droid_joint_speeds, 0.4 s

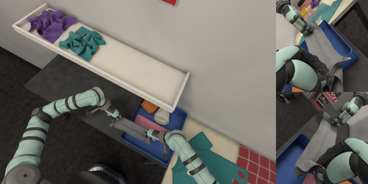R joints 85 66 -73 105 129 -59 -20, 483 -107 950, 0 3 -100, 10 99 3, 0, tips 13 35 103, 16 48 105, 3 48 104. L joints 57 48 -31 104 118 -95 -1, 485 115 950, 0 -4 -100, -10 99 -4, 0, tips 14 -37 102, 18 -47 105, 4 -47 104. Torso joints 215. Base. Camera 281 -34 1776, 45 11 -89, 45 -88 12

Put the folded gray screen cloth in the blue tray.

[0.01, -0.02, -0.01, -0.01, -0.01, 0.00, 0.01, 1.00, 0.000, 0.000, 0.000, 0.000, 0.000, 0.000, 0.000, 0.000, 0.000, -0.01, 0.00, 0.01, -0.01, 0.01, 0.00, -0.02, 1.00, 0.000, 0.000, 0.000, 0.000, 0.000, 0.000, 0.000, 0.000, 0.000, 0.000, -0.002, -0.017, 0.001]
